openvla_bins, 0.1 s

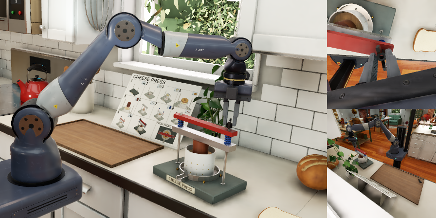R 207 38 1111, -6 97 24, 95 13 -27, 18. Base. Camera 539, 7 -97 -24

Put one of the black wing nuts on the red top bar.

128 129 128 128 128 128 1 128 128 128
